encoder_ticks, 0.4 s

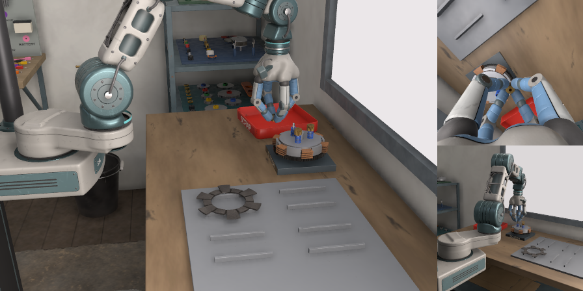R joints 23 -37 25 90 0 65 -88, 617 40 140, 0 0 -100, -22 98 0, 13, tips 0 -16 156, 16 0 157, 0 17 156, -16 0 157. Torso joints 534. Base. Camera 355 -1121 582, 9 91 -41, 99 -11 -2
2310,1622,2332,3069,2045,2793,1050,13,0,-16,156,16,0,157,0,17,156,-16,0,157,534,0,0,2048

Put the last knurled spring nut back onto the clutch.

2298,1623,2444,2896,2048,2854,476,0,0,-6,151,0,0,148,0,0,148,0,0,148,534,0,0,2048
